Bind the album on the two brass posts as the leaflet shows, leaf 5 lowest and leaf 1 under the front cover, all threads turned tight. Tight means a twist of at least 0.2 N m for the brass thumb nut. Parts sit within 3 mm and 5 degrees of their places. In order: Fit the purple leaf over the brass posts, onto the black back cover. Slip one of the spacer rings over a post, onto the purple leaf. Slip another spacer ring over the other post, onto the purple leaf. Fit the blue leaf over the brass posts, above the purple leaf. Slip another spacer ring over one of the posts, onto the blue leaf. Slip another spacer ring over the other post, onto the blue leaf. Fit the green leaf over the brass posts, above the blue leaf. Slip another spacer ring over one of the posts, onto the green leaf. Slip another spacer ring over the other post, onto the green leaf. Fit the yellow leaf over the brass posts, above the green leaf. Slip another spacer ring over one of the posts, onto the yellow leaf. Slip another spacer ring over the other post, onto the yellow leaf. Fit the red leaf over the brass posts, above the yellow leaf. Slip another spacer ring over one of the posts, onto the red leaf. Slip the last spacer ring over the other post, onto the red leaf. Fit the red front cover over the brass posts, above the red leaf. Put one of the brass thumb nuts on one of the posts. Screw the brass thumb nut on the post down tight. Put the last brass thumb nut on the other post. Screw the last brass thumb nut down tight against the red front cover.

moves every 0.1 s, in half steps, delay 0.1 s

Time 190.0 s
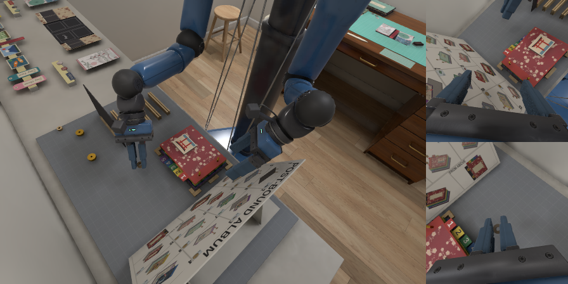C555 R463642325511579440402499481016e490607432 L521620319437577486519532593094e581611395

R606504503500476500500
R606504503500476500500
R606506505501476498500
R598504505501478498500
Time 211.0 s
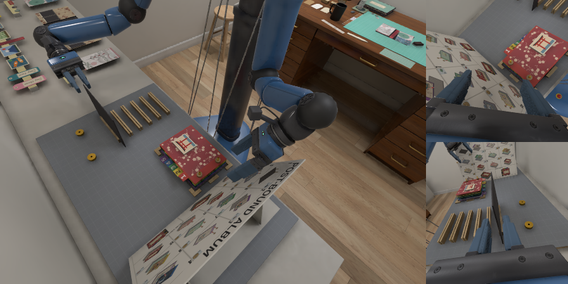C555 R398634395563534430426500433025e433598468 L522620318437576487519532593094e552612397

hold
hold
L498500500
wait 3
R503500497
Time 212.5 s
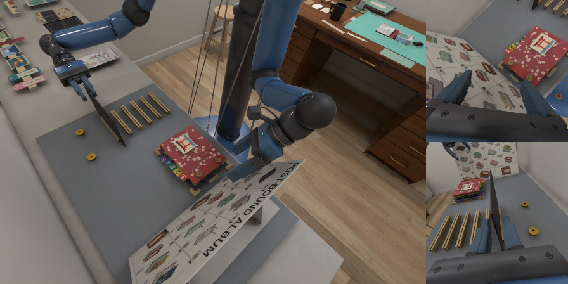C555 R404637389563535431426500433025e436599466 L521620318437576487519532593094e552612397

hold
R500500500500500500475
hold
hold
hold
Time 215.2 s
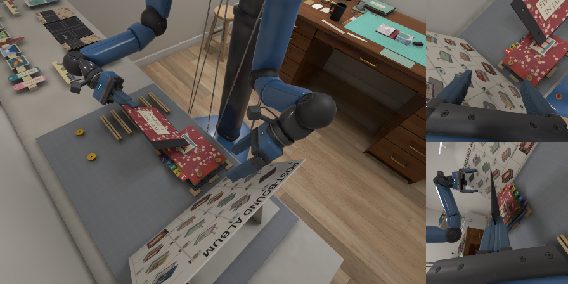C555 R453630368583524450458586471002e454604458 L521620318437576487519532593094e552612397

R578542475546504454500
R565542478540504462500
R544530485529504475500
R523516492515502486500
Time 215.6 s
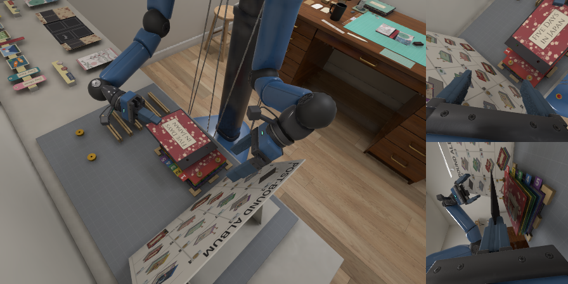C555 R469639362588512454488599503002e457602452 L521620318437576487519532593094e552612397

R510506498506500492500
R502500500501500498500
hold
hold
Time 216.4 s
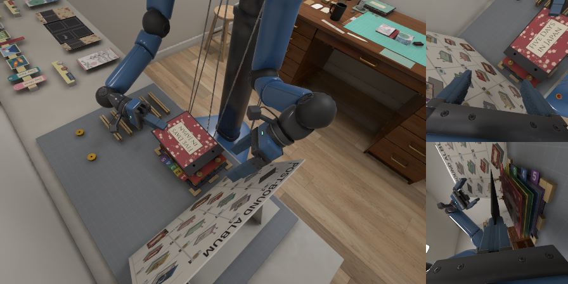C555 R472640361588510454493599508002e457602451 L521620318437576487519532593094e552612397

R519504483
R514506488
R507508494
R501510498
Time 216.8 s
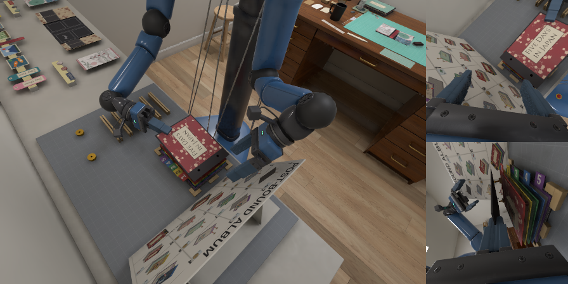C555 R476641357588510454493599508002e457600448 L521620318437576487519532593094e552612397

R500514500
R500516500
R500516500
R500514500
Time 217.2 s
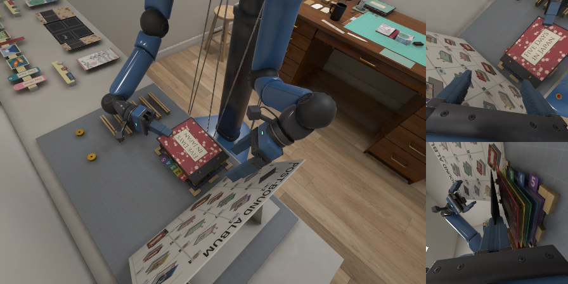C555 R476645357588510454493599508002e456599445 L521620319437576487519532593094e552612397

R498512500
R499512502
R498510500
hold
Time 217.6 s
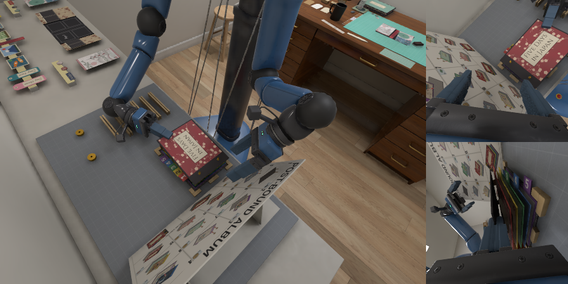C555 R476647357588509454494600507002e454596442 L521620318437576486519532593094e552612397

R500504500
hold
hold
hold
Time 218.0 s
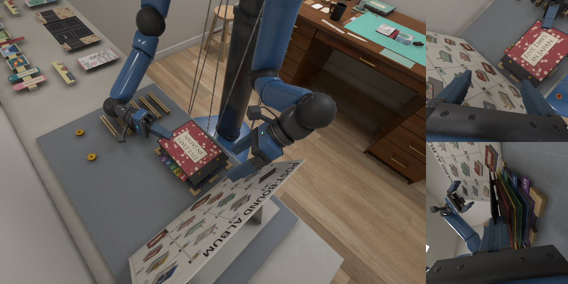C555 R476648357588508454494600507003e454596441 L521620319437576487519532593094e552612397

hold
R500500500
R500498500
R500496500
hold
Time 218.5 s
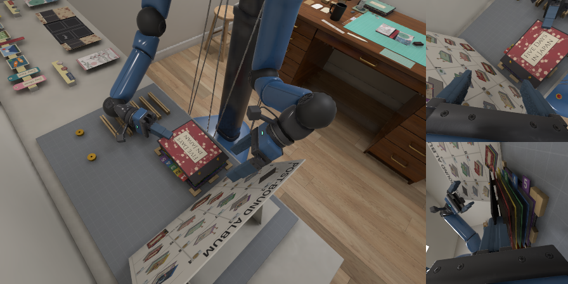C555 R476647357588509454494600507003e454597442 L521620318437576487519532593094e552612397

R502500500
R500504500
R500506500
R500506500
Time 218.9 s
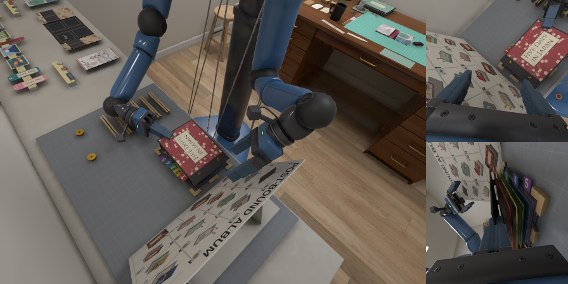C555 R476647357588509454494600507003e455597443 L521620319437576487519532593094e552612397

hold
R500504500
hold
hold
R500504500503500503510
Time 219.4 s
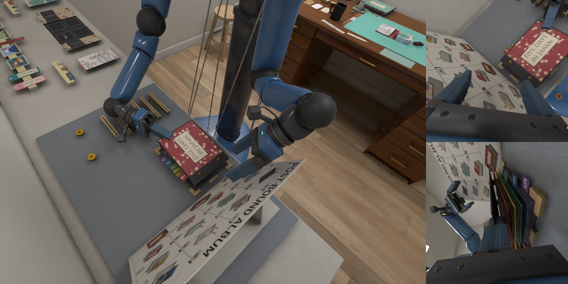C555 R476648357588508454494600507003e454596442 L521620319437576487519532593094e552612397

R500504500503500503509
hold
hold
R500498498500498502506
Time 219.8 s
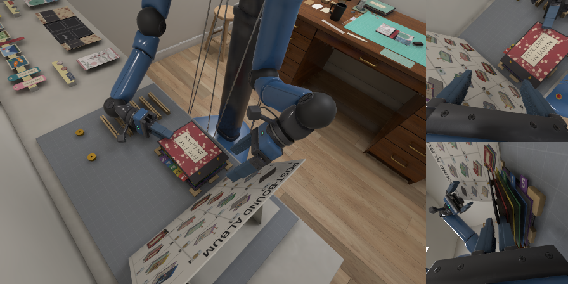C555 R476648357588510454493599508012e454597442 L521620318437576487519532593094e552612397

hold
R500500500500500500500
hold
R499500502
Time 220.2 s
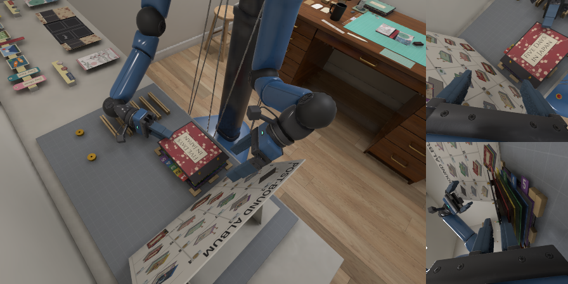C555 R476648357589510455493599508018e454596442 L521620318437576487519532593094e552612397

R497500503
R494502508
R489502513
R484502518
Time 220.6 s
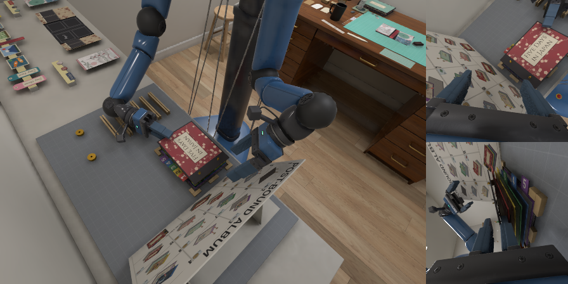C555 R476648357588510454493599507018e454596442 L522620318437576487519532593094e552612397

R480500521
R480500521
R482502521
R487500513 L500498500
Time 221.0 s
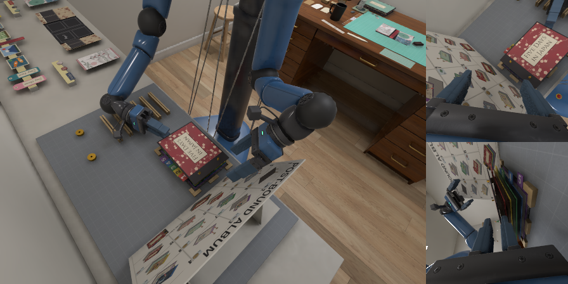C555 R472648361588510454493599508019e454599446 L521620318437576487519532593094e552612397

R491498506
R497498503
R500500502
hold
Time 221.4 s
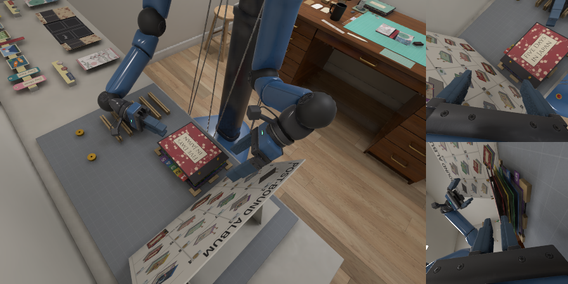C555 R470648363588510454493599508019e453599448 L521620318437576487519532593094e552612397

hold
hold
R499494502 L501492498498500499500
R495486505498498500500 L501480494494500499500
R484478510496494507500 L501456487485500499500
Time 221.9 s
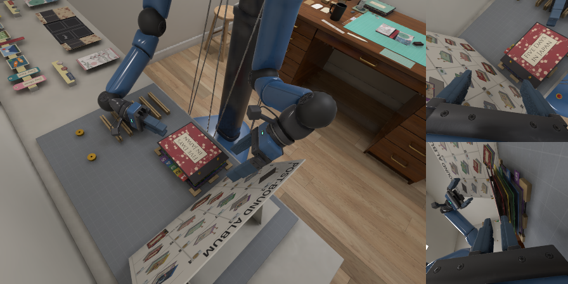C555 R470647364589510455493599508019e454600449 L522619318437576485519533592094e552612396

R469474516493486514524 L502436481477500497500
R446476523487474522500 L503420477472500496500
R425482529479464532500 L502412473470500497500
R411488534476458537500 L501410471468500497500
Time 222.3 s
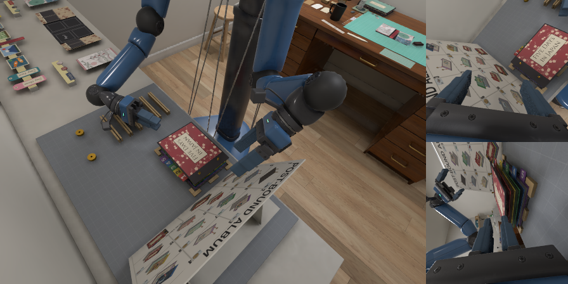C555 R463643367592517464482598500019e450598448 L522606314438574474520547586094e552611393

R406492535477456541500 L504410472468500497500
R403492534475454541500 L504416474470500497500
R403492534475454541500 L503426479475500498500
R401494534475454543500 L501448487483500498500
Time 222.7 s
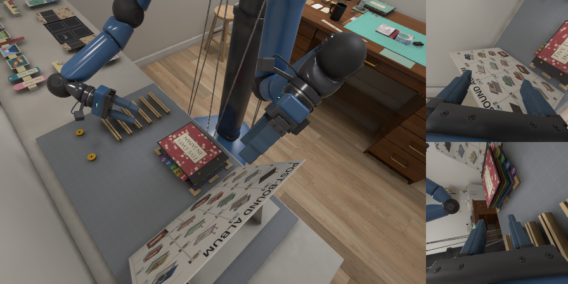C555 R443641375591540489458587473043e436585438 L523586308440567457521565573094e553609383

R399498533475454543500 L501472494489500498500
R398504531475454541500 L501488496
R396512531475452543500
R398522529475452543500
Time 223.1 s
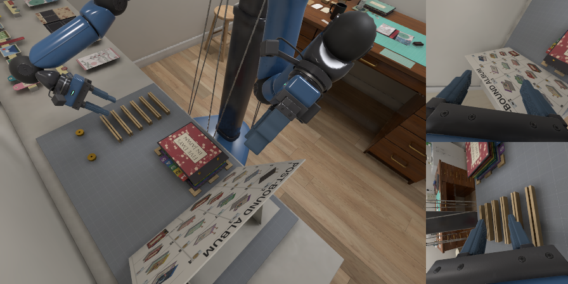C555 R420640382575566507449564442043e428574433 L523579306441564451522571566094e553608379

R397528527475454543500 L500500502
R395530525475454543500
R395530525475454541500
R395530523473454542500
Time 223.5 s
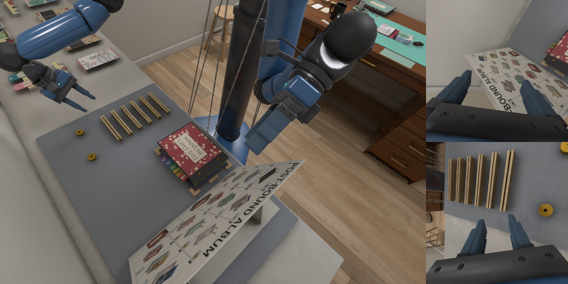C555 R398646388545588514458535416043e426574435 L523579306441564451522571567094e553608379

R396530523475454543500
R404526519477458541500
R417520516479464534500 L500500500
R443514512487474524500
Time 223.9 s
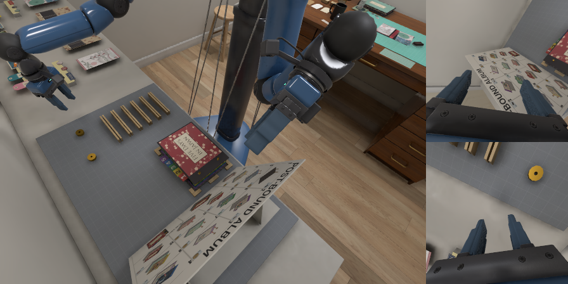C555 R375652393513599506482508402043e427581443 L523579306441564451522571567094e553608379

R466508506493484514500
R486504501496494507500
hold
hold
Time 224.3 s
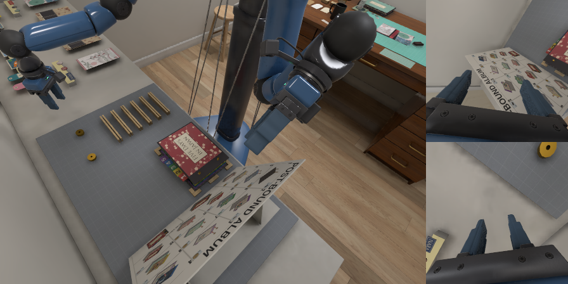C555 R367654395500600500495500400043e427584446 L523579306441564451522571567094e553608379

hold
hold
B500507500
B500519500
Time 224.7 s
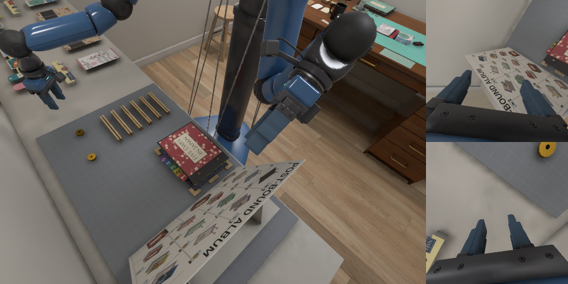C555 R367654395500600500495500400043e428585446 L523579306441564451522571567094e553608379

B500532500
B500541500
B500548500
B500550500
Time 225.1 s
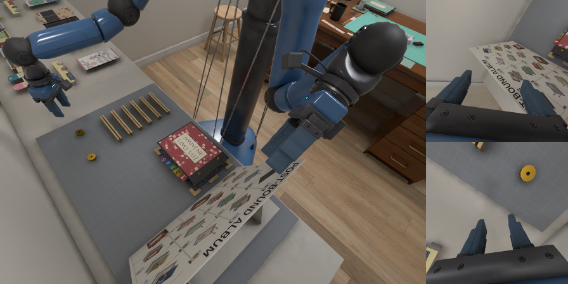C555 R376654384500600499495499400043e436585437 L532579295441564451522571566094e562608370

B500547500
B500539499
B500529499
B500517500
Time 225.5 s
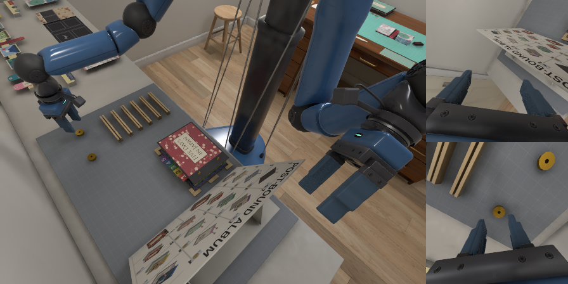C555 R391654369500600500495500400043e450585421 L547579279440564451522571567094e576608354

hold
hold
hold
hold
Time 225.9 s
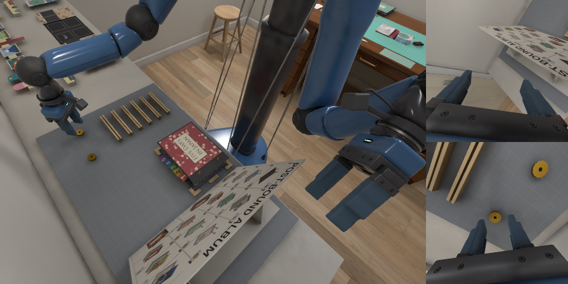C555 R392654368500600500495500400043e453585418 L547579279441564451522571567094e579608351

hold
hold
L503508497502500501500 B500500500
L500518500506500501500
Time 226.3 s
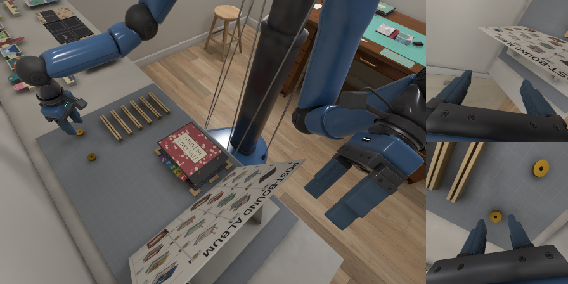C555 R392654367500600500495500400043e453585418 L548579278441564451522571567094e578608351

L498536500515500501500
L500554498521500503500
L504570493526500504500
L506578490528500504500
